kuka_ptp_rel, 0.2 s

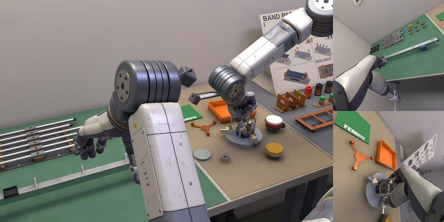R joints 108 4 -122 87 -84 101 -58, 509 -89 48, -33 -22 -92, 57 -82 -1, 38, tips 15 10 124, 15 83 126, 7 43 74, -10 40 66, -21 39 60. L joints 22 77 18 116 80 -97 21, 438 446 241, 0 0 -100, -100 0 0, 96, tips 15 12 123, 21 -106 124, 4 -106 125, -13 -107 122, -28 -104 102. Torso joints 634. Base. Camera -7 771 665, 61 -62 -50, -72 -70 -1

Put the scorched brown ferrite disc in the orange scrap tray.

R: PTP_REL {A1 -0.84, A2 -0.26, A3 -0.37, A4 -0.39, A5 -0.49, A6 -0.48, A7 0.24}
L: PTP_REL {A1 0.04, A2 0.05, A3 -0.10, A4 -0.03, A5 0.01, A6 0.07, A7 0.01}
